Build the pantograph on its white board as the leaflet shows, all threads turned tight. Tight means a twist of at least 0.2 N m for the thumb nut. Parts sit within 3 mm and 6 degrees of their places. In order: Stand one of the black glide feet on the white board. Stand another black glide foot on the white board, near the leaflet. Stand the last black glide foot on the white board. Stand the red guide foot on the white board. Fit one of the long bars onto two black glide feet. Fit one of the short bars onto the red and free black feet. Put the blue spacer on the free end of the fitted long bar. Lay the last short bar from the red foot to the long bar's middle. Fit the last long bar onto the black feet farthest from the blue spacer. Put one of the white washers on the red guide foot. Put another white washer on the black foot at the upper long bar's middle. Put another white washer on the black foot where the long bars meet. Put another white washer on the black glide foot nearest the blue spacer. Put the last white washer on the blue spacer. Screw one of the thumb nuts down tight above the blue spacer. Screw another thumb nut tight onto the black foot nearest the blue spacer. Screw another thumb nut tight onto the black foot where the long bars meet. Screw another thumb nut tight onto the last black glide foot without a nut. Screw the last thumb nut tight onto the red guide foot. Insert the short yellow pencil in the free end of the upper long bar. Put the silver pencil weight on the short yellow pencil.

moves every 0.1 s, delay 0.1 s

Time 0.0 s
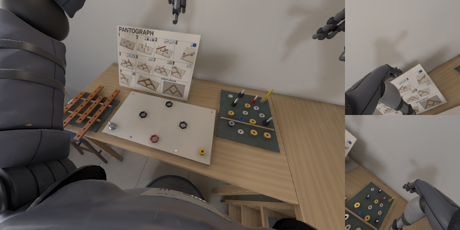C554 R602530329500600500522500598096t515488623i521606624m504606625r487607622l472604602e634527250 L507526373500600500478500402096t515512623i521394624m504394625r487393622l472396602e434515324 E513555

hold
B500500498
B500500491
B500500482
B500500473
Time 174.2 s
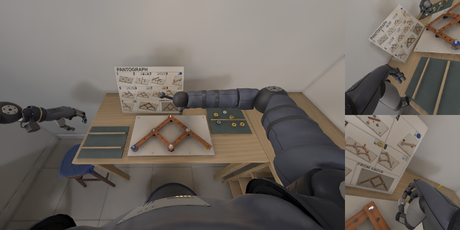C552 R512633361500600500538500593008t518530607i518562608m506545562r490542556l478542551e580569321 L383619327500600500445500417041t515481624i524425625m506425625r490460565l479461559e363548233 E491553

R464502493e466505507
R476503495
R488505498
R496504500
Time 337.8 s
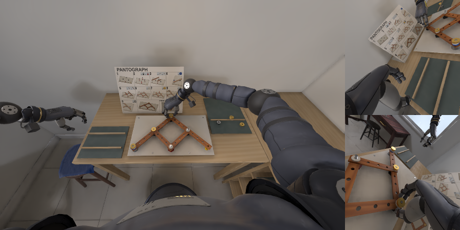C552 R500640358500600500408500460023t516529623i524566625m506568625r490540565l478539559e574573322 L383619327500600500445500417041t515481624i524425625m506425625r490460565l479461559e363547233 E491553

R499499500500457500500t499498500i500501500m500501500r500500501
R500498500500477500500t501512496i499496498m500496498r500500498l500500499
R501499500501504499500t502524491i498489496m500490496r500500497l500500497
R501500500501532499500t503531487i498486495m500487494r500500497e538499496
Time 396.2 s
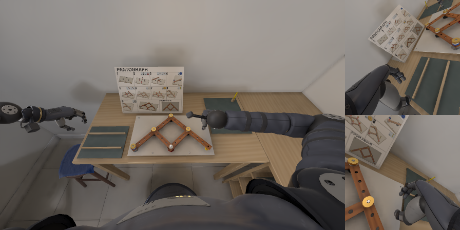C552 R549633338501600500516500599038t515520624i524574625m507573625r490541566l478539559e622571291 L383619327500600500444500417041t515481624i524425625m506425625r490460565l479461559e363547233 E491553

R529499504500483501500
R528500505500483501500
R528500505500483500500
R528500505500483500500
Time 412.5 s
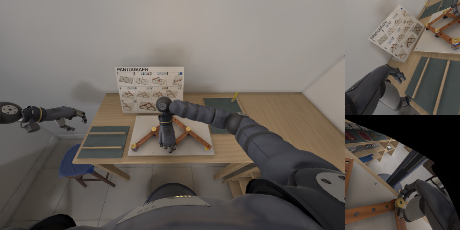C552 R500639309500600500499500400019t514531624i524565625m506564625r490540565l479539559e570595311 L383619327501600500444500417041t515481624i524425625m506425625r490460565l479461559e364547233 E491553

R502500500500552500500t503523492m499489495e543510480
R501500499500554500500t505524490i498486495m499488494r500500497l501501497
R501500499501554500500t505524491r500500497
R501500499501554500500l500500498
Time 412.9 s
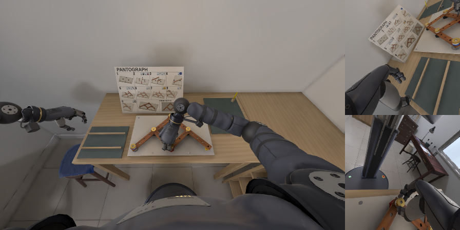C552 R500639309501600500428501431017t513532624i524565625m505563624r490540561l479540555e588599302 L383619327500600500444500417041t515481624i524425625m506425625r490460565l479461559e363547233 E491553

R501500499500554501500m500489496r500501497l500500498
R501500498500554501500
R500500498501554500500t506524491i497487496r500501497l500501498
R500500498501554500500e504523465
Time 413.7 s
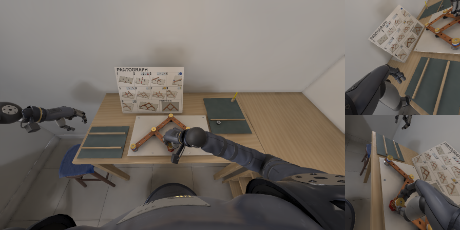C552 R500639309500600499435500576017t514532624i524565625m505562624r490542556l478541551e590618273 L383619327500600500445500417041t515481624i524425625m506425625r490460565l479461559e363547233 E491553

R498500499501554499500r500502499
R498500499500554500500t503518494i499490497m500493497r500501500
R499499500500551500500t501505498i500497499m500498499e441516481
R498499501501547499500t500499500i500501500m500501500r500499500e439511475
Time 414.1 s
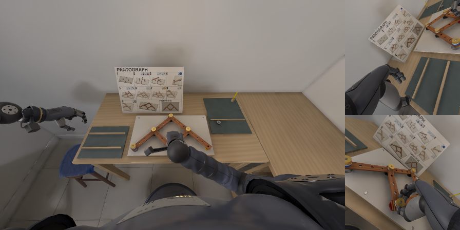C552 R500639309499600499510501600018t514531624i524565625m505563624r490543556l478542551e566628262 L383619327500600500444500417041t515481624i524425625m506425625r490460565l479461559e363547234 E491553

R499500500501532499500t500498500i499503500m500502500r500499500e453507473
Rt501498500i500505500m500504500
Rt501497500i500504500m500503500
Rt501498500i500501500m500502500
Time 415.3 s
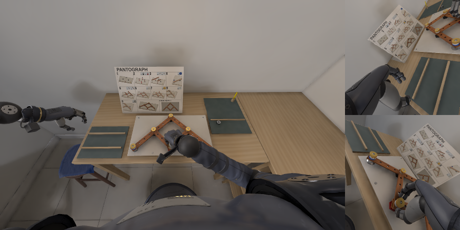C552 R500639309501600500434500575029t515525624i524570625m507569625r491540563l479538558e587621269 L383619327500600500444500417041t515481624i524425625m506425625r490460565l479461559e363547233 E491553

R500499500499447501500r500500502
R501499500499447501500
R501500501499447501500r500500502l500501501
R501500502499447501500
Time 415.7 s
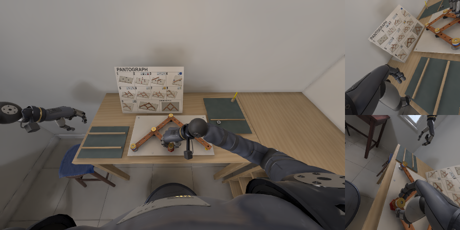C552 R500639309501600500400501504029t515525624i524570625m507569625r491540565l479538559e597607286 L383619327500600500445500417041t515481624i524425625m506425625r490460565l479461559e363547233 E491553

R500499502499447501500e484484533
R499499501499447501500
R499499500499447501500t500501501i500499501m500498500
R499499501500447500500t501503500i500499500m500497499r500500499
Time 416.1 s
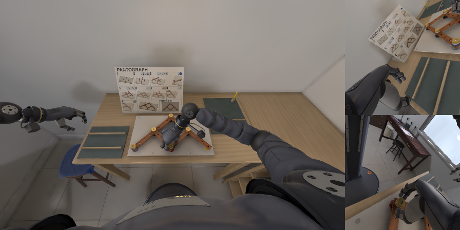C552 R500640309500600500428500430029t515525624i524570625m507569625r491540566l479539560e587601300 L383619327500600500445500417041t515481624i524425625m506425625r490460565l479461559e363547233 E491553

R499499501500447500500t500501500i500499500m500498500
R499500500500447500500t500505500i500494500m500495500
R499500500500448500500i500496500e460484523
R499499500500464499500i500495500m499500500r499500501
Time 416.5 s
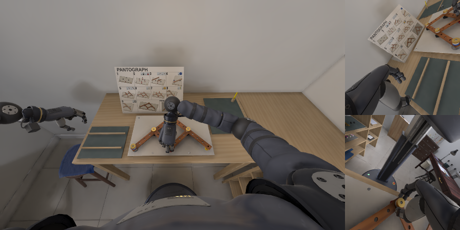C552 R500639309499600500501500400022t515529624i524565626m507565626r491540566l479539560e570595311 L383619327500600500445500417041t515481624i524425625m506425625r490460565l479461559e364547233 E491553

R500500501500486499500i500498499m500498499
R501500500500514500500t501512496i499493498m500492497r500500499l500500498
R502500500500539500500t501519494i499490497m500488496r500500497l501500497
R502500500500551500500t502519494
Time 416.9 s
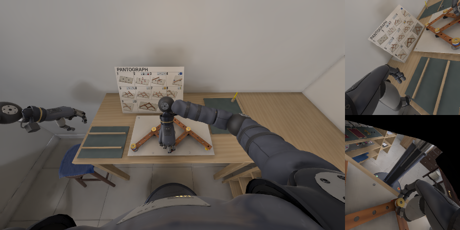C552 R500639309500600500486500401018t515531624i524564625m507565625r490540565l479539558e573596310 L383619327500600500444500417041t515481624i524425625m506425625r490460565l479461559e364547233 E491553

R501500500500553500500t503521493i498490497m499488495r500500497l501501497
R501500499500554500500t504523491i498489496m499486494r500500497
R501500499501554500500t504526490i498488496m499485493l500500498
R501500499501554501500i498488496r500500497l500500498
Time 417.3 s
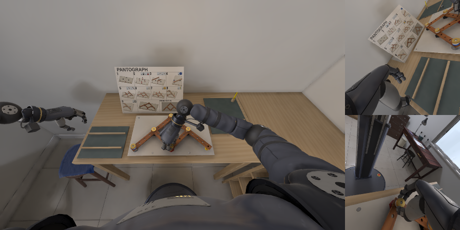C552 R500639309501600500418501442017t514531624i524563625m506565625r490540561l479540555e590601299 L383619327500600500444500417041t515481624i524425625m506425625r490460565l479461559e363547233 E491553

R501500499500554501500t504525490l500500498
R501500499500554500500r500501497l500501498
R500500499501554500500
R500500499501554500500
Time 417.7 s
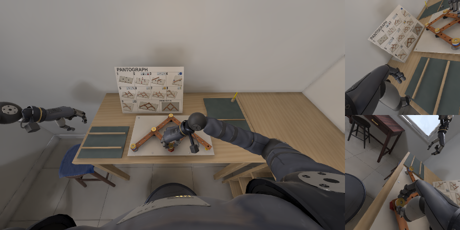C552 R500640309501600500402501520017t514532624i524563625m506564625r490541558l479541553e599606285 L383619327500600500445500417041t515481624i524425625m506425625r490460565l479461559e363547233 E491553

R500500499501554500500t505525490r500501498l500501498
R499500499501554500500
R499500500500554500500
R499500500500554500500r499501499
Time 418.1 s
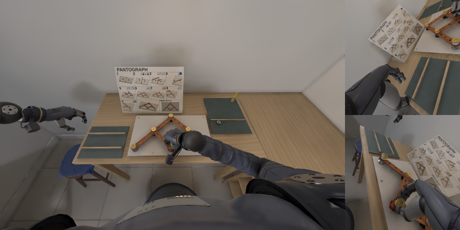C552 R500640309500600499447501585017t515531624i524563625m506564625r490542556l478542551e586621271 L383619327500600500445500417041t515481624i524425625m506425625r490460565l479461559e363547234 E491553

R499500500501554499500t503522492i498489496m500488495
R499499500501551499500t501509498i499496499m500495499r500501500
R499499500500548500500t500499500i500501500m500501500r501499500
R499500500500537500500t500499500i500502500m500502500e449507474
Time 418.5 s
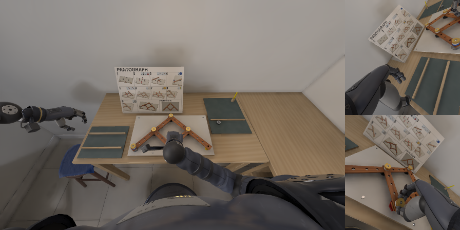C552 R500639309499600500521501598019t515530624i524563625m506565625r490542556l478542551e562629260 L383619327500600500444500417041t515481624i524425625m506425625r490460565l479461559e364547233 E491553

R500500499500519499500t501498500i500503500m500503500
Rt501497500i500504500m500504500
Ri500504500
Ri500503500
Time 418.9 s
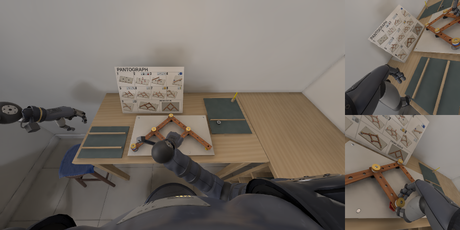C552 R500640308500600500537500593026t515527624i525568625m506569625r491541556l478542551e555630255 L383619327500600500444500417041t515481624i524425625m506425625r490460565l479461559e363547233 E491553

R500500500500490500500t500498500i500501500m500500499r500500502l500499501
R500500500500469500500t500498500m500499500r499499504l501497503
R501500500500453500500i499500500l500498505
R502499500500447500500r499499506e560488521
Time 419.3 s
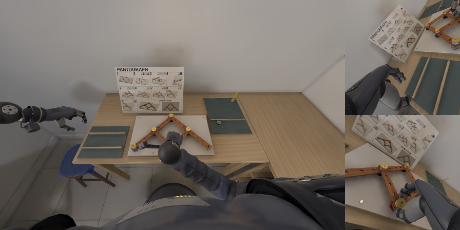C552 R500640309501600500497500600029t515525624i524569625m506569625r490540559l479539554e568629258 L383619327501600500444500417041t515481624i524425625m506425625r490460565l479461559e364547234 E491553

R502499500500446501500r500500505l500500502
R501500500500447501500m500501500r500500504l500501503
R500500500500447501500
R500499500499447501500r500500502
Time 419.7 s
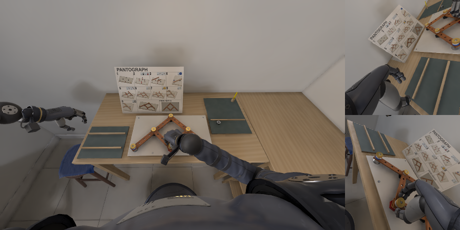C552 R500640308501600500425501566030t515525624i524569625m506569625r490540565l478540557e590619271 L383619327500600500445500417041t515481624i524425625m506425625r490460565l479461559e363547233 E491553

R501499501499447501500l501500501
R501499502499447501500
R501499502499447501500
R500499501499447501500l500499501e489482534
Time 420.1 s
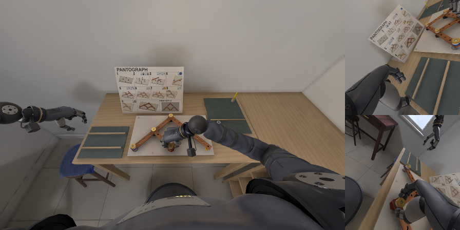C552 R500640309501600500400501491030t515525624i524569625m506570625r490540566l479540558e597605288 L383619327500600500445500417041t515481624i524425625m506425625r490460565l479461559e363547233 E491553

R500500501499447501500
R499500501499447501500
R499499501500447500500t500502500m500499500
R499499501500447500500t501510498i499496499m500495498r500500498l501500499
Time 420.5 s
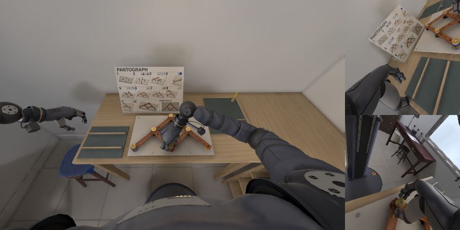C552 R500640309500600500438500422029t515525624i524569625m506570625r490540566l478539559e585600302 L383619327500600500445500417041t515481624i524425625m506425625r490460565l479461559e363547233 E491553

R499500500500447500500t500504500i500494500m500495500r500501500l501500500
R499500500500447500500t500503500i500491500m500496500r500500501e459484525
R499499500500456499500i500502500m500500501r500500501l500500501
R500499501500476499500t501513496i499499499m500496498r500500498l500500499
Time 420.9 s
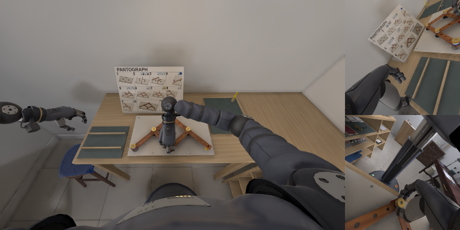C552 R500639309500600500509500400022t516528624i524565625m506566625r490540566l479539559e569594312 L383619327500600500444500417041t515481624i524425625m506425625r490460565l479461559e364547233 E491553

R501500500500502500500t502523492i499493497m500491496r500500497l500500497
R501500499500530500500t501522492i499490497m500490495r500500497
R501500499500548500500t501520493r500500497l501501497
R501500499500553500500t502522491i498491497m499489495r500500497
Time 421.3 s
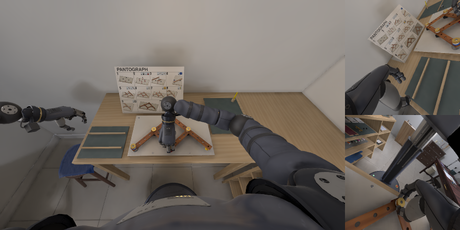C552 R500639309501600500474500403018t515532623i524564624m507565624r490540563l479539556e576597308 L383619327500600500444500417041t515481624i524425625m506425625r490460565l479461559e363547233 E491553

R501500499500553500500t502516494i499495498m499492497r500500497l501501498
R500500499500553500500t502514496i499496499m499493498r500500497l500500498
R500500499501554500500l500500498
R500500499501554500500t502516495i499494499m500492497r500501497l500500498
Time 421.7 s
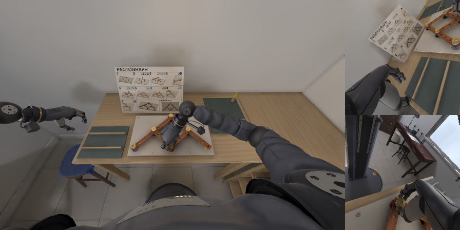C552 R500640309501600500412501453019t515532623i523565624m506566625r490540559l479540553e593601297 L383619327500600500445500417041t515481624i524425625m506425625r490460565l479461559e363547233 E491553

R500500499500553501500l500501498
R499500499500553501500t502518493i499492497m500491496
R499500499500553500500t502521492i499491497m499489496r500501498
R499500500500553500500t503522491i499491497l500501499
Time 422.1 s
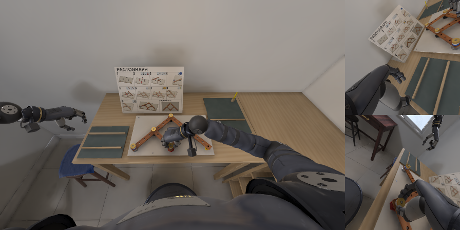C552 R500639308500600500405500532018t515532623i523564624m506566624r490541557l479541552e599608283 L383619327500600500445500417041t515481624i524425625m506425625r490460565l479461559e363547233 E491553

R499500500500554500500t503524491i499489497m499486495r499501499
R499500501500554499500r499502499
R499500501500554499500
R499500501500554499500
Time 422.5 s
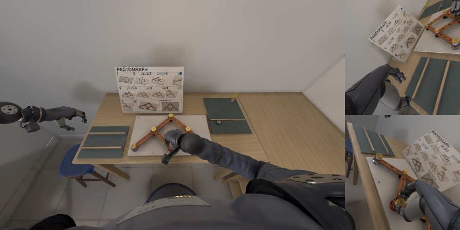C552 R500639309499600499458500591017t516532623i524564624m505565625r490543556l478542551e584623268 L383619327500600500444500417041t515481624i524425625m506425625r490460565l479461559e363547234 E491553

R500500501500552498500t501514496i499494499m500493498
R500500501500549498500t500502500i500499500m500499500r500499500
R499500501500543499500t500499500i500502500m500502500e443509475
R500500500500525499500t500498500i500503500m500503500e462505478
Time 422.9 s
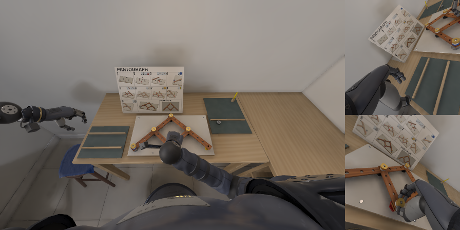C552 R500639309499600500530500595020t516529624i524564625m505565625r490542556l478542551e558630257 L383619327500600500445500417041t515481624i524425625m506425625r490460565l479461559e364547233 E491553

R501500499500508499500t500498499i500504500m500503500
hold
Rt500497500i500501500r500500502l500499501
R500500500500496499500r500497503
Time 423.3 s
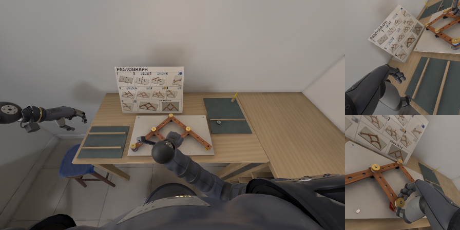C552 R500639309499600500537500593025t516527623i524568625m505568625r490542556l478542551e555630255 L383619327500600500444500417041t515481624i524425625m506425625r490460565l479461559e363547233 E491553

R500500500500478500500t500497501i500501501m501501500r500499506l501498505
R500500500500457500500t499498501r500499504l501499503
R502500500500448500500r500500503l501499506e559489519
R502500500500447500500i499501500r500500502
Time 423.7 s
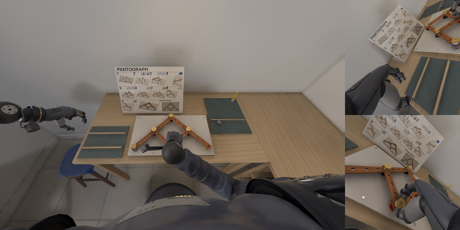C552 R500640309501600500485500599029t515524624i524569626m506569625r490540562l479540555e572628260 L383619327500600500444500417041t515481624i524425625m506425625r490460565l479461559e364547234 E491553

R501500500500447501500r500500502l500499504
R500500499499446501500r500500502l500500502
R500499500499446501500r500500502
R501499501499446501500r500500502
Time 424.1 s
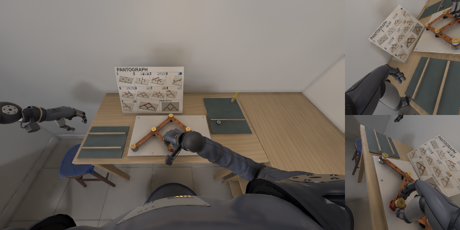C552 R500640309501600500418501557030t515524625i523569626m506569625r490540564l478539559e593617274 L383619327500600500444500417041t515481624i524425625m506425625r490460565l479461559e364547233 E491553

R501499501499447501500r500500502
R501499501499447501500
R500499501499447501500
R500499501499447501500e482486533
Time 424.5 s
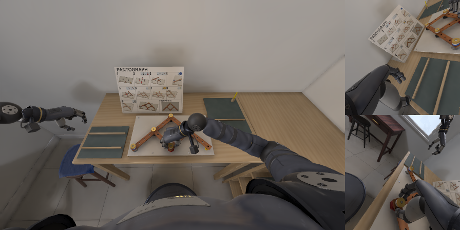C552 R500640309501600500402501480030t515524625i523569626m506569625r490540566l479539559e596604291 L383619327500600500445500417041t515481624i524425625m506425625r490460565l479461559e363547233 E491553

R499499501499446501500
R499499500499446501500t500502500i500499500
R499499500500447500500t501506498i500497499m500498499r500500499
R499499500500447500500t500504500i500496500m500497500r500500501
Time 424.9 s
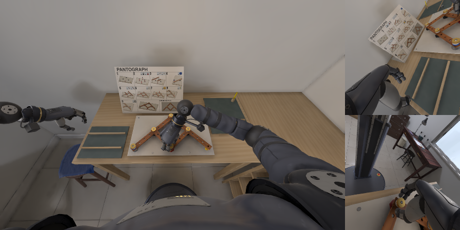C552 R500640309500600501448501415027t515526624i523568625m506569625r490540566l479539559e582599304 L383619327500600500445500417041t515481624i524425625m506425625r490460565l479461559e363547233 E491553

R499499500499447500500t500504500i500495500m500495500r500500501e459484526
R499500501499451500500r500500501
R500500501500468500500t500498500i500495500m500495500
R500500500501491499500t500506498i500496499m500498499r500500499
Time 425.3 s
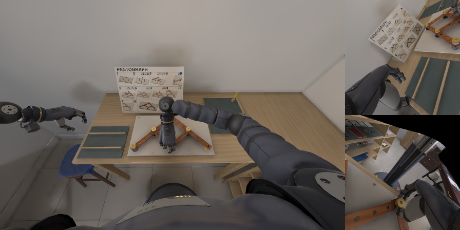C552 R500639309500600500513500401021t515528625i524565626m506564625r490540567l479539559e568594312 L383619327500600500445500417041t515481624i524425625m506425625r490460565l479461559e364547233 E491553

R501500500501519499500t501516495i499491497m500494497r500500497l500500498
R502500500500542500500t502526491i498487495m499490495
R502500500500552501500t504527490i498486495m499488495r500500497l501500497e543509481
R502500500500554500500r500500497
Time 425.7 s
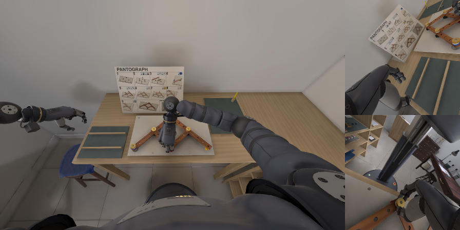C552 R500640309500600500463500407017t513531623i524564625m506563624r490540564l479539557e579597307 L383619327500600500444500417041t515481624i524425625m506425625r490460565l479461559e363547233 E491553

R501500499500555500500i498486495m500488495r500500497l501501498
R501500499500555500500r500500497l501501498
R501500499500554501500t507525490r500500497l500500498
R501500499501554501500l500500498
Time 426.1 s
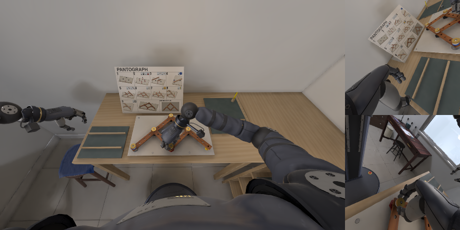C552 R500640309501600500407501464017t513531624i524564625m506563624r490540560l479540555e595601296 L383619327500600500444500417041t515481624i524425625m506425625r490460565l479461559e363547233 E491553

R501500498501554500500r500501497l500500498e517516466
R500500498500554500500
R500500498500554501500i497485495r500501498l500501498
R499500498501554501500
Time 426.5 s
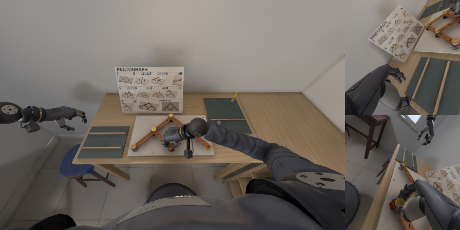C552 R500640309500600499410501543017t514532623i524564625m506563624r490541558l479540552e598610281 L383619327500600500444500417041t515481624i524425625m506425625r490460565l479461559e363547233 E491553

R499500499501554500500
R499500499500554500500r499501499l500501499
R498500499500555500500
R498500499500554500500t504519494i498488497m500491497
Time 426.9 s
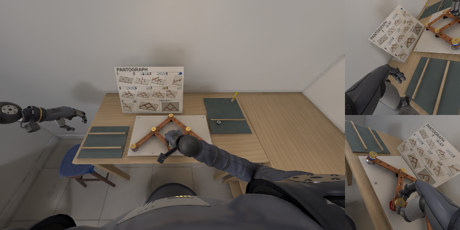C552 R500640309500600499469500595017t515531624i524564625m506563624r490542556l478542551e579624267 L383619327500600500444500417041t515481624i524425625m506425625r490460565l479461559e363547233 E491553

R499499500501551499500t501507498i499496499m500497499r501500500
R498499500501547499500t500499500i500501500m500501500r501499501l500499501
R498500500500533500500t500498500i500502500m500502500e454506477 L499500500
R499500500500515500500t501498500i500504500m500503500
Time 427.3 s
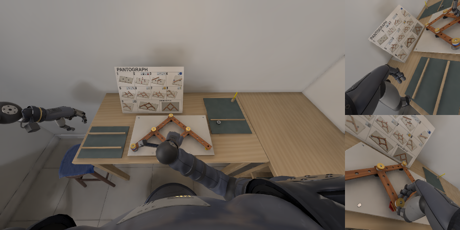C552 R500640309499600500534501594021t514529624i524565625m506565625r491541557l478541552e557630256 L383619327500600500444500417041t515481624i524425625m506425625r490460565l479461559e364547233 E491553

Rt501497500i500504500m500503500 L501500500
hold
Ri500501500
R501500500500486500500t500498500m500501500r500499502l501499502
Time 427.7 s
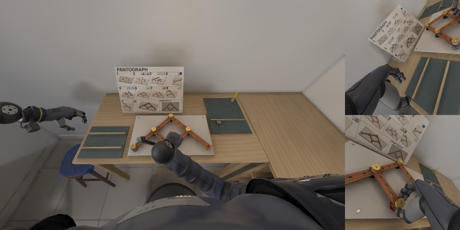C552 R500640309500600500537500593027t514526624i524569625m506568625r491541557l478541552e555630255 L383619327500600500445500417041t515481624i524425625m506425625r490460565l479461559e363547233 E491553

R501500499500465500500m500501500r500499506l501498503
R501500500500453500500m500501500l501499506
R502499500500449500500l500499504e557487521
R501499500500448501500r500500502l500500503
